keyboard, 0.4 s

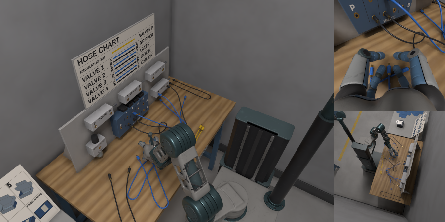R -89 1075 853, -30 59 75, 81 57 -12, 37, tips 0 -28 158, 28 0 157, 0 28 157, -28 0 158. Base. Camera 1146, 1 69 73, 100 -1 0

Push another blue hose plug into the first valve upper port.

> d1 f12 q1
